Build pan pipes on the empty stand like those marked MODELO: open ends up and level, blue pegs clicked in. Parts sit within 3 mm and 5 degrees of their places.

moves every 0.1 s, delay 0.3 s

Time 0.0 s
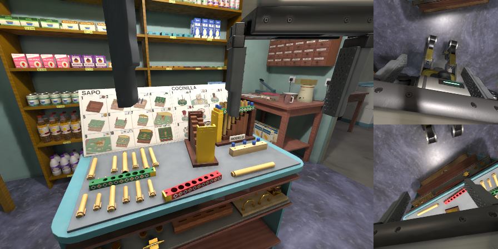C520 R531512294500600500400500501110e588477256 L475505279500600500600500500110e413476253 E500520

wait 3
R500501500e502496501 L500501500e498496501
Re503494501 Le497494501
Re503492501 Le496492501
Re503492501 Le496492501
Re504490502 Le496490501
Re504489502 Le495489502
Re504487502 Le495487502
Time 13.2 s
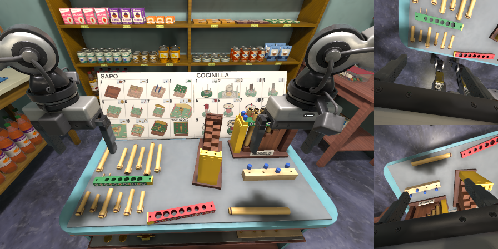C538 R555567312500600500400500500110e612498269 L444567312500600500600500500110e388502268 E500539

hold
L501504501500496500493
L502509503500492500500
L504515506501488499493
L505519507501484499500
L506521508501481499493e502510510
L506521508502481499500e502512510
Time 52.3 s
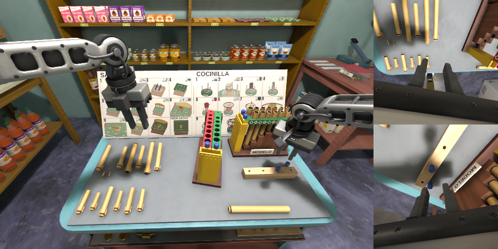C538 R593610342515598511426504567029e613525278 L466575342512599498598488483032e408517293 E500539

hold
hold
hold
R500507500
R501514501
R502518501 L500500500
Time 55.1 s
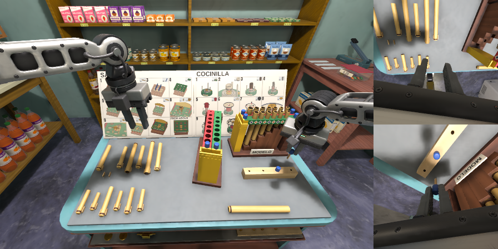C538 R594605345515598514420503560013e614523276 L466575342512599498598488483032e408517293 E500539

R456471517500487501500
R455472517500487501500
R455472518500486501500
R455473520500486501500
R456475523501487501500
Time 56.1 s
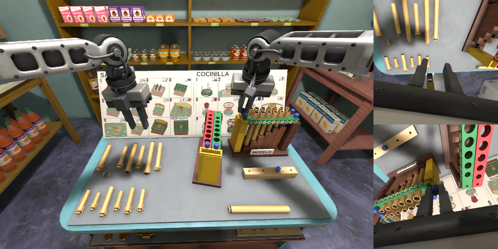C538 R548574365504598519401501514013e587513295 L466575342512599498598488483032e408517293 E500539

R489514516501492500500
R497515506501496500500
R501510501
R501504500
hold
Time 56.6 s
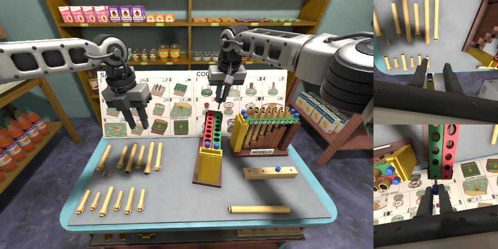C539 R533575379499598519400500493013e564520303 L466575342512599498598488483032e408517292 E500539

hold
R500499500502500500500
R500499500504500499500
R501499500505500499500
R501500500504500499500
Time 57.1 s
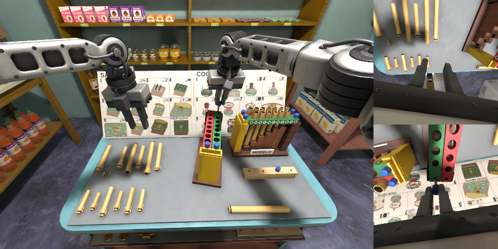C539 R533577379498598520400500492013e564521303 L466575342512599498598488483032e408517293 E500539

hold
R500502500501500500500
R500504501
R500506500
R500505500
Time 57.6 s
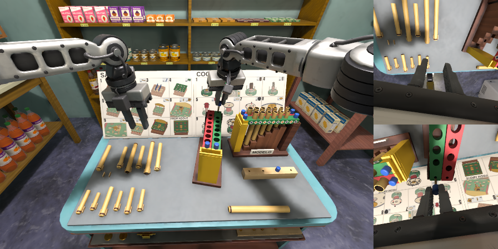C538 R533577379500597526400502492013e569519302 L466575342512599498598488483032e408517293 E500539

hold
hold
R500501500
R500497500
hold
hold
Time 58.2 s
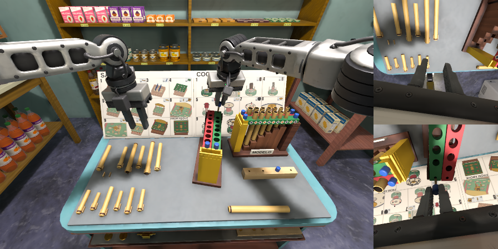C538 R533578380500596527400502492013e569520303 L466575342512599498598488483032e408517293 E500539

hold
R500500500
hold
R500500500498501499500
R500500500496501499500
R499501501495500499500
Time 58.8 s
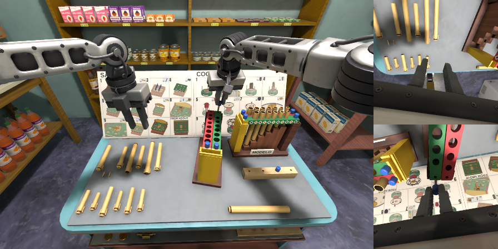C539 R533577380500596527400502492013e569519302 L466575342512599498598488483032e408517293 E500539

R500501501495500499500
R500501500497500500500
R500502500
R500505500
R500506500
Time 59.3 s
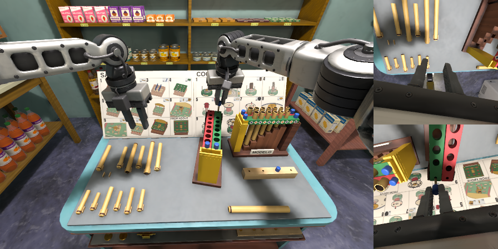C539 R533577380501598519400503493013e562521303 L466575342512599498598488483032e408517293 E500539

R500504500
hold
hold
R500506500
R500512500
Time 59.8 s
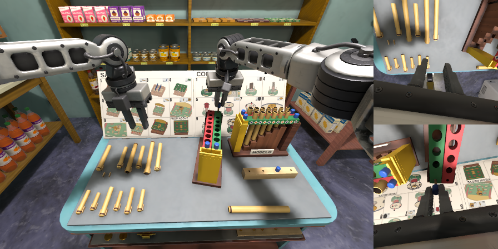C539 R533579380501598519400502492013e562522303 L466575342512599498598488483032e408517293 E500539

R500514500
R500514500
R500515500
R500518500
R500520501
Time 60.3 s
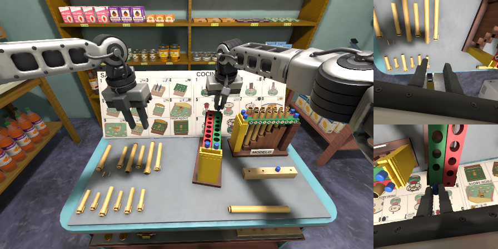C538 R533583380501598520400502493013e562524304 L466575342512599498598488483032e408517293 E500539

R500518501
R501516501
hold
hold
R501512501
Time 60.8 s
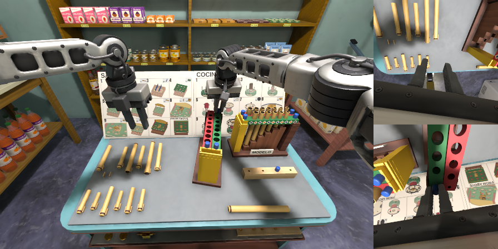C538 R533586380501598520400502493013e562526305 L466575342512599499598488483032e408517294 E500539

R501508501
R500504501
R500500501
hold
hold
hold
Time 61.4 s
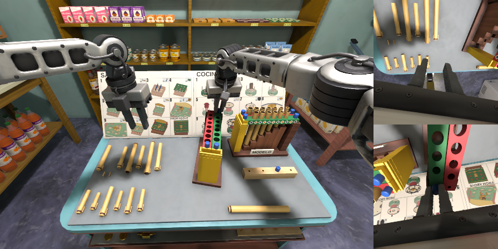C538 R533585380501598520400502493013e563525304 L466575342512599498598488483032e408517293 E500539

R501499501500500500510
R501499501500500500505
R500500500
hold
R500496500
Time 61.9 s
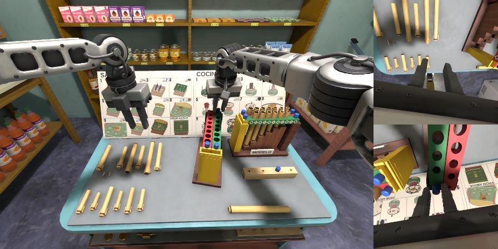C538 R533585380501598519400502493023e562525304 L466575342512599498598488483032e408517293 E500539

R500489500
R501485498499501500500
R502487495498504501500
R507493488496508502507
R513501478493512503500e525491495
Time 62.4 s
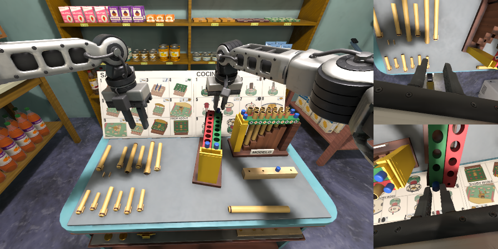C539 R533581379501598519400502493018e562523303 L466575342512599498598488483032e408517293 E500539

R518508470492514505500
R520513465491515505500
R522517464491515505500
R523519464491515505500
R525520466491516504500
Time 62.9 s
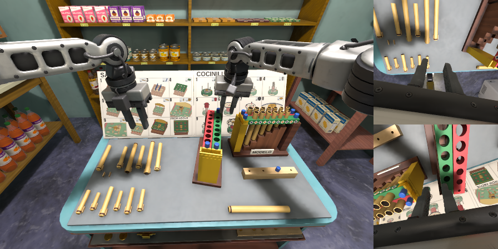C539 R539582369498600509401497512025e573520302 L466575342512599498598488483032e408517293 E500539

R527521470491516504500
R530521475491515505500
R532521479491515505500
R533521482491515505500
R534521485491515504500e517510488
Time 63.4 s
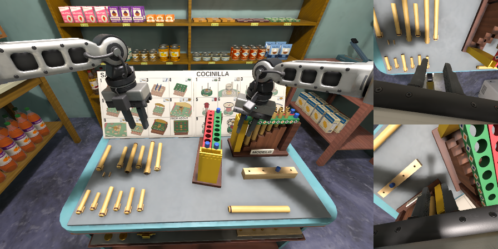C538 R553592351490599495409493541025e593522294 L466575342512599498598488483032e408517293 E500539

R536520487491515504500e515510488
R537521489491515505500e512511490
R537521491491515505500e509514491
R537520493492515504500
R532518495493513503500
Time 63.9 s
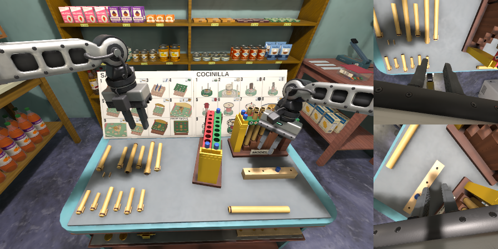C538 R571604342478596483426495567025e605529287 L466575342512599498598488483032e408517293 E500539

R524513497495509502500
R514508499497505501500
hold
hold
hold
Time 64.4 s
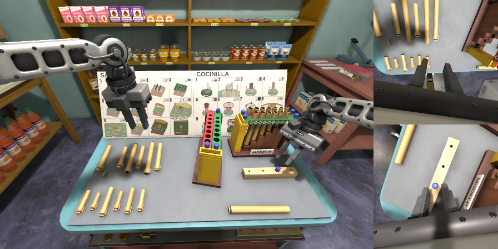C539 R588613339467592477443500582025e607536284 L466575342512599498598488483032e408517293 E500539

R498506499
R496514498
R495518497
R496518497
R496515497
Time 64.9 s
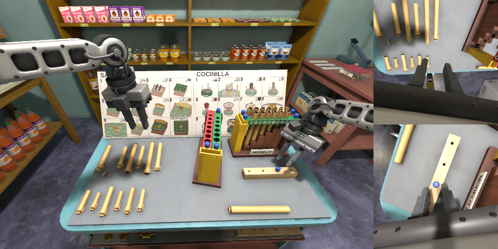C538 R588615339467591477443500582025e607538284 L466575342512599498598488483032e408517293 E500539

R497512498
R498506499
hold
hold
R501500500500500500475
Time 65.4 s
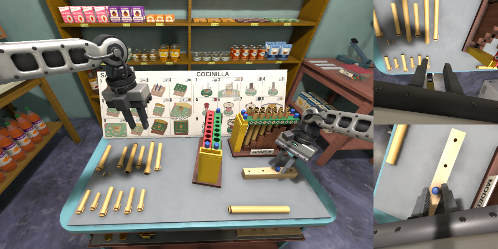C538 R586623337467591477443500582025e605542285 L466575342512599498598488483032e408517293 E500539

hold
hold
hold
hold
hold
